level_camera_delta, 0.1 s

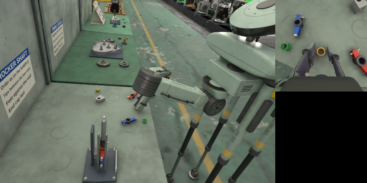R 89 661 849, -50 82 -28, -47 1 88, 35. Base. Camera 689, 7 55 83, 99 -13 0

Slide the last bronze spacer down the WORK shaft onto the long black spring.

R500500500501500500465
